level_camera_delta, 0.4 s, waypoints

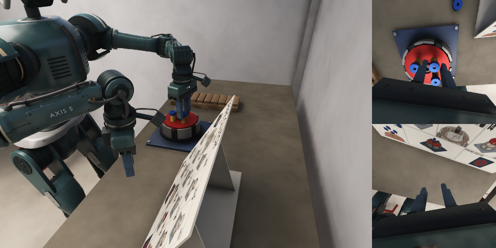R -152 394 455, -1 100 0, 22 0 -98, 35. L -21 420 766, 0 100 0, -58 0 -82, 32. Base. Camera 531, -2 52 85, 100 3 0

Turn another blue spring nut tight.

R500500500 L500500500500389500500 B500500500
